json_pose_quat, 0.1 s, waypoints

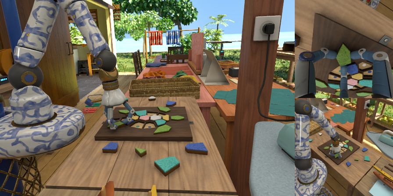R 385 17 22, 9 -1 -100, 11 99 0, 37, tips 0 -28 132, 22 13 133, -22 13 132. Base. Camera 578 -705 348, -10 95 -28, 100 9 -4
{"arm": {"position": [0.385, 0.017, 0.022], "rotation": [0.046, 0.057, 0.997, -0.001], "gripper": 0.037, "thumb": [0.000, -0.028, 0.132], "index": [0.022, 0.013, 0.133], "middle": [-0.022, 0.013, 0.132]}, "base": [0.000, 0.000, 0.000]}

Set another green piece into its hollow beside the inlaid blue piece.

{"arm": {"position": [0.385, 0.017, 0.023], "gripper": 0.042, "thumb": [0.000, -0.030, 0.132], "index": [0.024, 0.014, 0.133], "middle": [-0.024, 0.014, 0.132]}}
